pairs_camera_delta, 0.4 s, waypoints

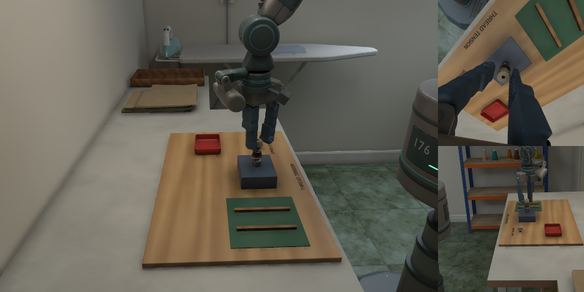R 81 -6 820, 0 89 45, -83 25 -50, 32. Camera 472, -1 -89 -45

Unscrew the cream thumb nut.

position x=-2 y=-6 z=+11 rotation rx=+0.1 ry=+48.1 rz=+24.1
